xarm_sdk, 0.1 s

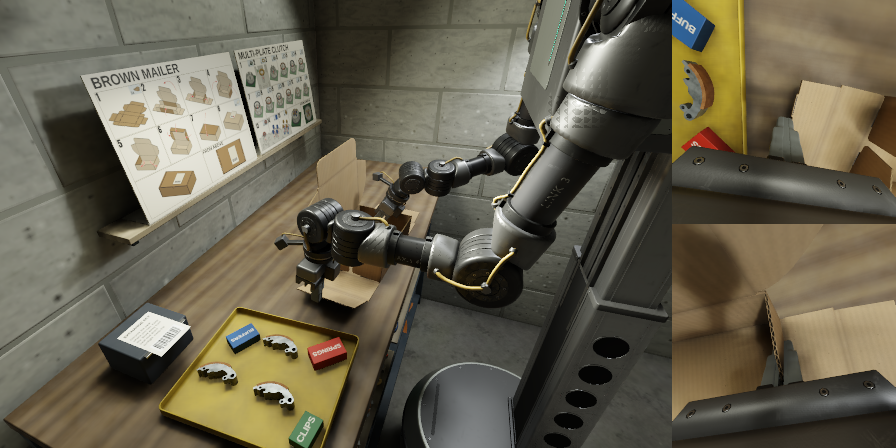R 464 -203 18, 52 -6 -85, -11 -99 0, 2. L 498 200 51, 11 -2 -99, -14 -99 0, 0. Base. Camera 245 743 604, 30 -80 -52, -94 -33 -3
right.set_servo_cartesian([464.2, -203.5, 18.3, -180.0, -31.7, -6.4])
right.set_gripper_position(19)
left.set_servo_cartesian([498.0, 200.5, 51.2, 179.8, -6.6, -8.0])
left.set_gripper_position(0)
base.move(0.0, 0.0, 0.0)

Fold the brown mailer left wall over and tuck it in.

right.set_servo_cartesian([465.6, -201.7, 7.2, -179.7, -31.7, -5.6])
right.set_gripper_position(0)
left.set_servo_cartesian([496.4, 180.9, 67.8, 177.7, -14.5, -7.6])
